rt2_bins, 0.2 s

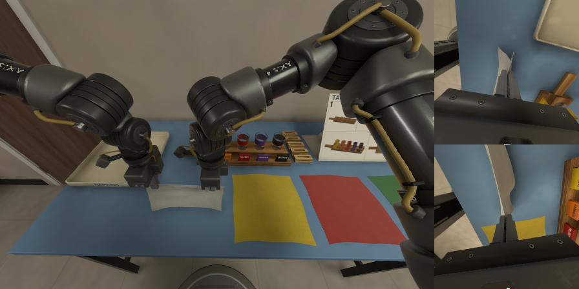R 377 16 940, 0 0 -100, 100 -1 0, 2. L 382 196 941, 0 0 -100, 100 -1 0, 2. Base. Head 0 43. Camera 133 0 1346, 73 0 -68, 0 -100 0

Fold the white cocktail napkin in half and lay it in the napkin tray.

0 128 128 144 128 128 128 255 128 128 144 128 128 128 255 128 128 128 128 128
